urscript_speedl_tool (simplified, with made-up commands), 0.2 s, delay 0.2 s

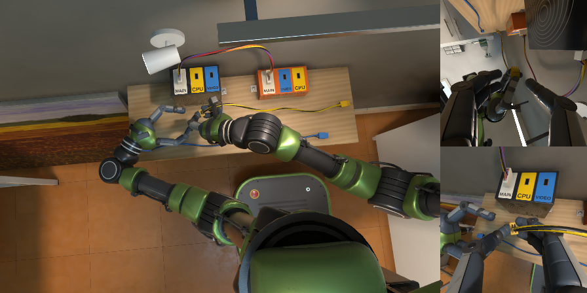R -51 921 213, -38 78 49, 90 19 39, 6, tips 0 -11 144, 12 11 146, -12 12 146. L -103 937 196, 94 4 35, -32 -27 91, 39, tips 0 28 145, 12 -27 147, -12 -27 147. Base. Camera 1952, 0 99 13, 100 0 0

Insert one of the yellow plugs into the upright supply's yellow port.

right: speedl(in_tool([0.102, 0.006, 0.072, -0.61, -0.16, 0.21]), a=5)
right: rq_move(255)
right: set_thumb([0.000, 0.000, 0.000])
right: set_index([0.000, 0.000, 0.000])
right: set_middle([0.000, 0.000, 0.000])
left: speedl(in_tool([0.000, 0.064, -0.029, -0.29, 0.56, -0.06]), a=5)
left: rq_move(176)
left: set_thumb([0.000, 0.000, 0.000])
left: set_index([0.000, 0.000, 0.000])
left: set_middle([0.000, 0.000, 0.000])
set_base([0.000, 0.000, 0.00])
